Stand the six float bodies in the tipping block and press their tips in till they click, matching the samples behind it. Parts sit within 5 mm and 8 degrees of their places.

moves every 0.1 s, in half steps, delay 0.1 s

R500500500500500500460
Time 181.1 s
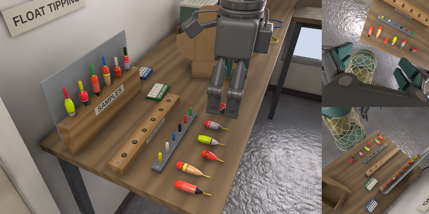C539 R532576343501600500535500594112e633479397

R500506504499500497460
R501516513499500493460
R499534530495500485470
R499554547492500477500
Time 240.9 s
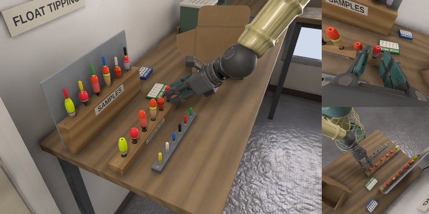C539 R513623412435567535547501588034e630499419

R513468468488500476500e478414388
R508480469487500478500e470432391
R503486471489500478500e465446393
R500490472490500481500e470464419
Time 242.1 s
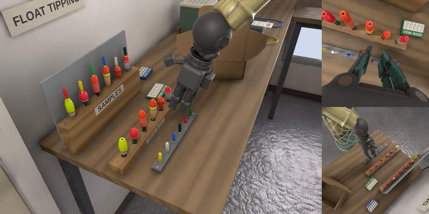C539 R515619392475596513547500588027e622486400

R500548496
R501532498
R502520501
hold
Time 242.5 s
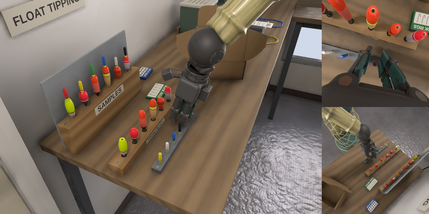C539 R515628391477597513547500588027e616490400

hold
hold
hold
R500500500500500500472
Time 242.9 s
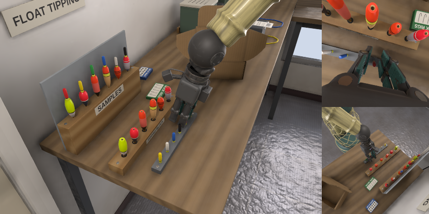C539 R515628391477597512547500588027e615491400

hold
hold
hold
R499494497
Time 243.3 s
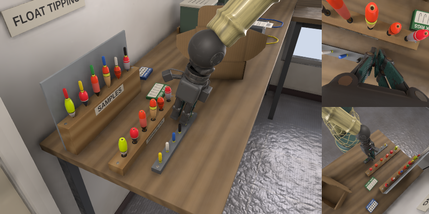C539 R515629391477597512547500588007e615491400

R499478497e515498510
R491460490
R474446473
R454442454
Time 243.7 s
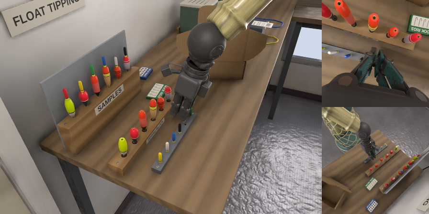C539 R514623390477597512547500588007e618490401

R436446440e470496468
R428456432e457502463
R427462430e451504457
R425462429e449506454
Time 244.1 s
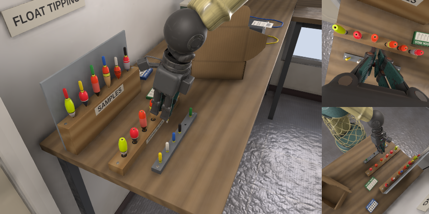C539 R499612377478597513547499588007e611489394

R423464428e448510453
R423470435
R425478444
R434488461
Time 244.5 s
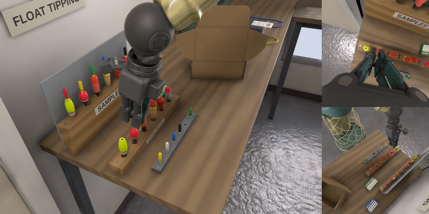C539 R483604362478597513547499588007e600491383

R452502490
R472512506
R488512508
R497506503
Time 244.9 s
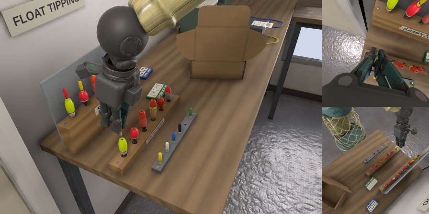C539 R473605359478597512547500588007e591495379

R500502500
R502504501e500504506
hold
hold
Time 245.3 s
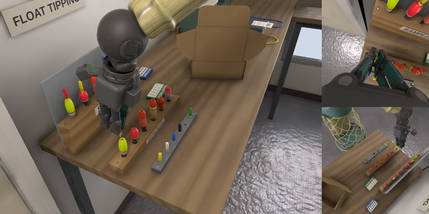C539 R473606360477597512547500588007e591496379

hold
R499500497
hold
hold
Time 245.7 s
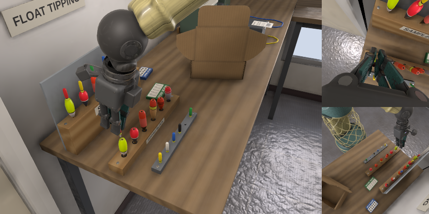C539 R473606360477597512547500588007e591496379

hold
R504504500499500502500
R506508500
R504510500499500502500
R500510500
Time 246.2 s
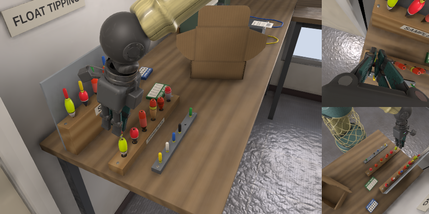C539 R474608360476596512547500588007e591496380

R500514500
R498516499
R498516499
R497516501
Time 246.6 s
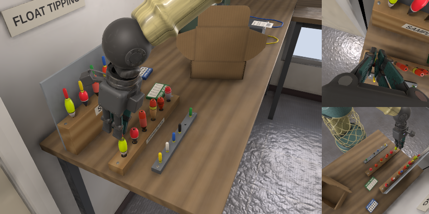C539 R474610360476596512547501588007e590497379

hold
hold
R500508500
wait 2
R500508500500500500517
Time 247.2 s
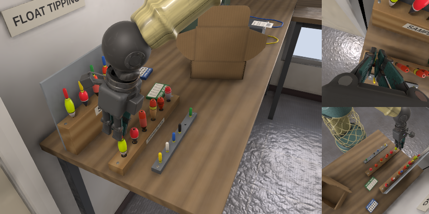C539 R473611360476596512547501588007e590498379

hold
hold
hold
hold
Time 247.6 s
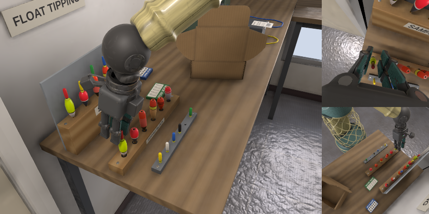C539 R473613360476596512547501588024e589498379

hold
hold
R508488497
R519476490500500500503
R543464485e537468504
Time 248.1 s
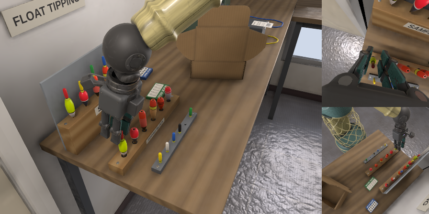C539 R473612360476596512547501588024e590497379

R564468480e550458505
R577506485e540464501
R575546491499500497500e524478499
R559566498500500496500e505494498
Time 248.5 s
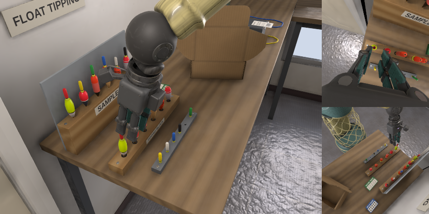C539 R484606356475596512547501588027e599489379

R543566500e493502495
R527562498e483510493
R513558499e476514490
R504546500e480514492
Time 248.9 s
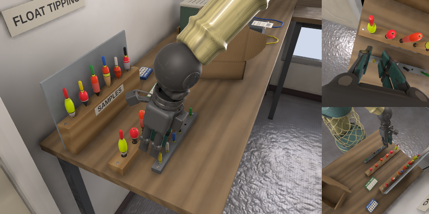C539 R497622356477597512547500588027e598489378

R500528500e485512494
R500510500e494506498
Re498500499
R501500498
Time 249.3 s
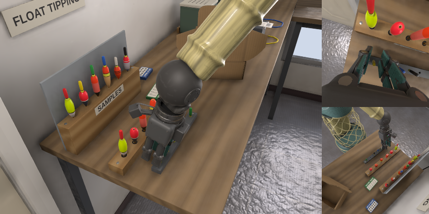C539 R497629356477597512547500588027e595491377

hold
hold
hold
R500500500500500500472
hold
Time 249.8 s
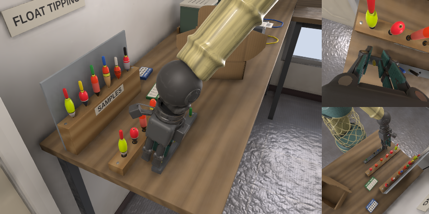C539 R497629356477597512547500588027e595491377

hold
hold
hold
hold
R500492500
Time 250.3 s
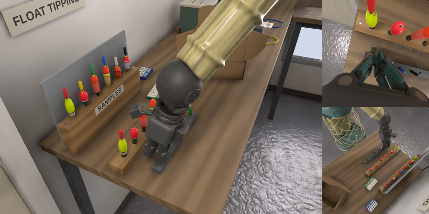C539 R497629356477597512547500588007e595491377

R500478500
R496458505
R486436514e529488524
R473424530e529496535
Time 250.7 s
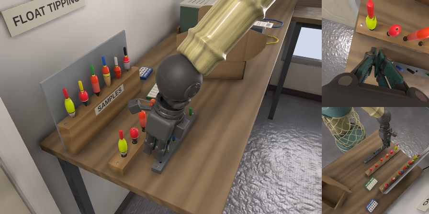C539 R497624356477597512547500588007e597489377

R459426544e520506536
R450440549e506514533
R447460546e492520525
R453482537e483524515
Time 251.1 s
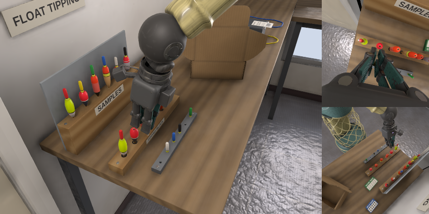C539 R490610363477597512547500588007e601490385

R464504525
R478512511
R490508503
R498504499
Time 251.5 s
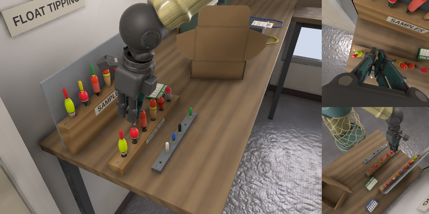C539 R481608371478597512547500588007e598495387

R503504499
R500504500
R500502500
hold
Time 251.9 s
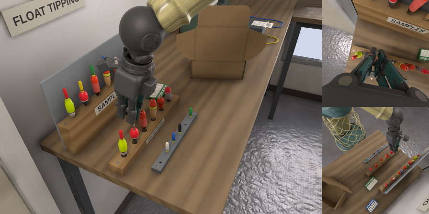C539 R481609371477597512547500588007e597495387

hold
hold
R498506499
R498510499498500499500
R498512499
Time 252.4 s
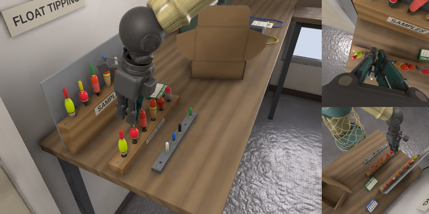C539 R480609371477597512547500588007e597496387

R499512502
R500514500
R498516499
R497516501
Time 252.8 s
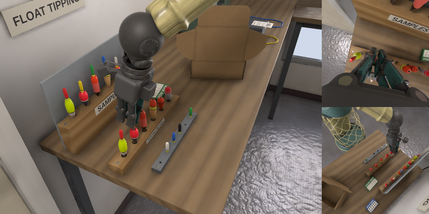C539 R480612371478597511547501588007e596497387

R497516501
hold
hold
hold
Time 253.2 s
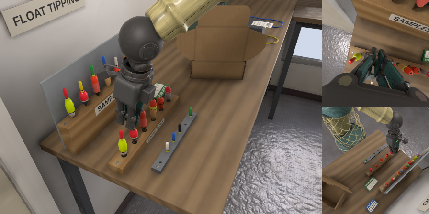C539 R480614371477597511547501588007e595498387

hold
hold
R499512502500500500517
hold
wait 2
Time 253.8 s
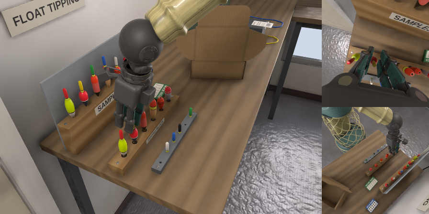C539 R479615371478597511547501588025e594498387

hold
hold
hold
R503498499
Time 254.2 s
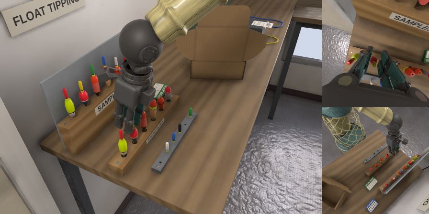C539 R479615371477597511547501588024e594498387

R509486495
R517474494e519486507
R539460500
R562456512500500500503
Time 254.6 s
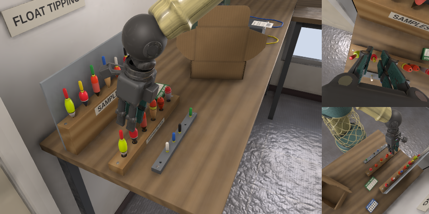C539 R482611370477597511547501588024e597496388

R575466532
R581484552e574474542
R579502566e571486550
R576512569501500498500e567492548
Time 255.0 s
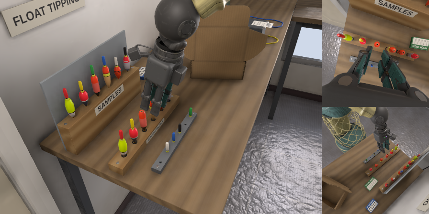C539 R499606379477597511547501588027e612488394

R572518568e559498545
R567522565e555500541
R557528557e542504534
R547532545e529506524
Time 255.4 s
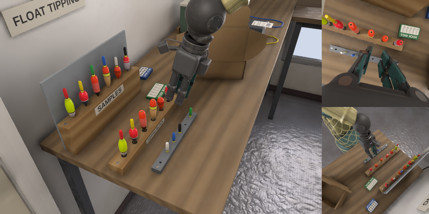C539 R513609392477597511547501588027e625487404

R531544530e509510516
R517552517e488514508
R508558507e476514501
R504556501e469514496
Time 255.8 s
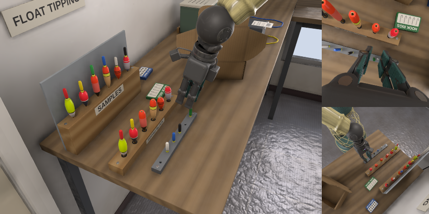C539 R520620400477597511547501588027e628490408

R500542500e474512496
R501528498e482508497
R501512498e492502499
Re498500499
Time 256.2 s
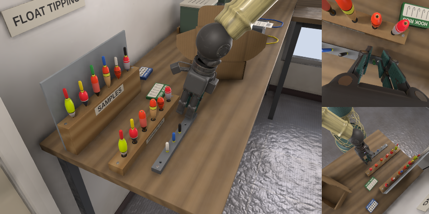C539 R521629400478597512547500588027e623492408

hold
hold
R500498500500500500472
hold
hold
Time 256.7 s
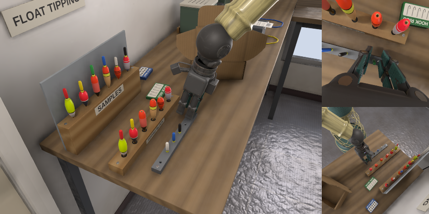C539 R521629400477597512547500588025e623492408

R498500499
R498498499
R500488500
R499472497
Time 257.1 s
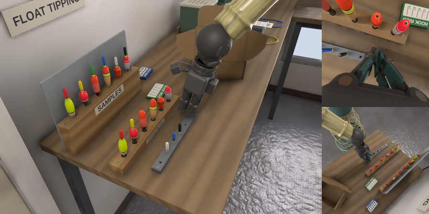C539 R521628400478597512547500588007e623492408

R487452490e514488497
R470438479e507488492
R451438466e488490480
R438444456e472494472
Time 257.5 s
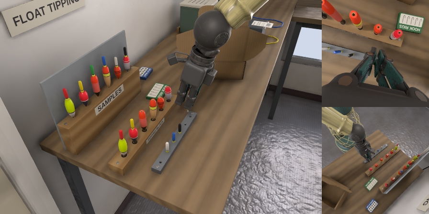C539 R518619398477597512547500588007e625490407

R431448451e462498470
R431452453e457500468
R428454454e455502467
R426460458e452508468
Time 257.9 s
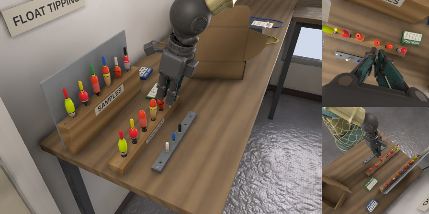C539 R503607388478597512547500588007e618489400

R432474471e455514473
R443490486e459518484
R461504500e471518493
R478508506e483514500
